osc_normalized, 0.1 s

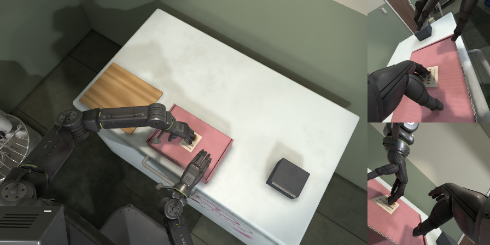R 497 -105 148, 75 1 -66, 66 1 75, 81, tips 13 -8 104, 17 86 105, 4 87 105, -11 87 102, -24 86 87. L 540 6 95, -11 3 -99, -51 86 8, 71, tips 13 2 105, 18 -81 106, 4 -81 105, -11 -81 102, -23 -80 90. Base. Camera 256 -202 1183, 31 21 -93, 56 -83 0

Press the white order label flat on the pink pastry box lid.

[0.013, -0.069, 0.015, 0.000, 0.000, 0.000, -1.00, 0.000, 0.000, 0.000, 0.000, 0.000, 0.000, 0.000, 0.000, 0.000, 0.000, 0.000, 0.000, -0.001, 0.006, 0.000, 0.001, -0.003, -0.004, 0.000, 0.000, 0.000, -0.75, 0.000, 0.000, 0.000, 0.000, 0.000, 0.000, 0.000, 0.000, 0.000, 0.000, 0.000, 0.000, 0.000, 0.000, 0.000, 0.000, 0.000, 0.000]
